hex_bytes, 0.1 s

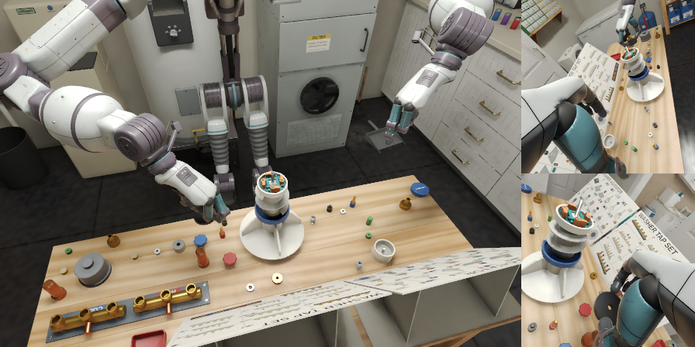R -153 639 478, 1 100 0, 85 -1 -53, 30, tips 24 24 136, 25 92 136, 9 56 80. L 359 505 651, 0 100 1, 71 0 71, 56, tips 21 -6 153, 21 -110 155, 9 -54 92. Camera 835, -1 72 70, 100 2 0

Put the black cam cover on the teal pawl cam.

8B58857427FE7FD7F5E0D80080080080080080080080080080080080080080080087C800800800800800800800800800
